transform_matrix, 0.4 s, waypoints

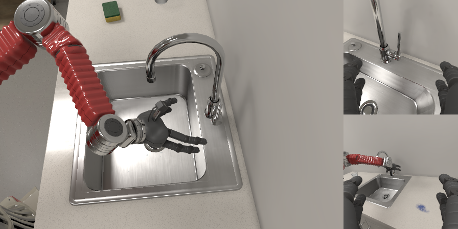R 384 18 1245, 31 95 -7, 94 -31 -12, 126, tips 18 -74 147, 18 74 147, -18 74 147, -18 -74 147. L 486 667 1063, 29 79 -54, 94 -34 0, 126, tips 18 75 146, 18 -74 147, -18 -74 147, -18 74 147. Camera 733 347 1754, -36 40 -85, 77 64 -2
right matrix: 0.139 0.941 0.307 0.384 0.028 -0.314 0.949 0.018 0.990 -0.124 -0.070 1.245; gripper: 0.126; thumb: 0.018 -0.074 0.147; index: 0.018 0.074 0.147; middle: -0.018 0.074 0.147; ring: -0.018 -0.074 0.147
left matrix: 0.186 0.939 0.290 0.486 0.511 -0.345 0.787 0.667 0.839 0.002 -0.544 1.063; gripper: 0.126; thumb: 0.018 0.075 0.146; index: 0.018 -0.074 0.147; middle: -0.018 -0.074 0.147; ring: -0.018 0.074 0.147

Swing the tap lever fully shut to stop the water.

right matrix: 0.139 0.941 0.308 0.384 0.028 -0.314 0.949 0.018 0.990 -0.123 -0.070 1.244
left matrix: 0.184 0.941 0.286 0.482 0.498 -0.339 0.798 0.638 0.848 -0.004 -0.531 1.074; thumb: 0.018 0.073 0.147; index: 0.018 -0.075 0.147
